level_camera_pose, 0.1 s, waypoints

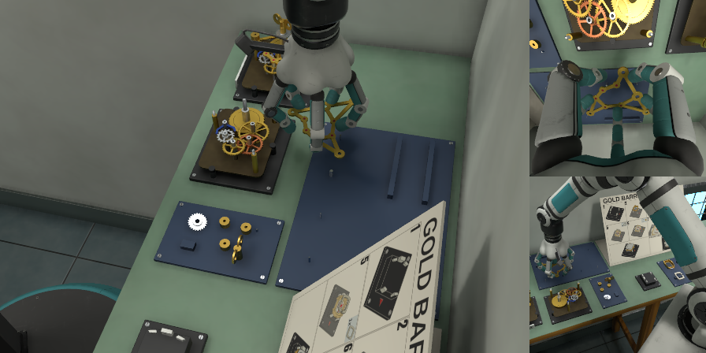R 35 622 600, 1 100 0, 95 0 31, 65, tips 0 -38 144, 35 -11 144, 30 36 146, -22 30 144, -45 -17 146. Base. Camera 711, -5 78 62, 100 6 0
R509655400501600500595500531065t500500500i500500500m500500500r500500500l500500500 B500500500

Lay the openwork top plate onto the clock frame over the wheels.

R491653405500600500595500531052i497501499m491492497r501499500l512506497
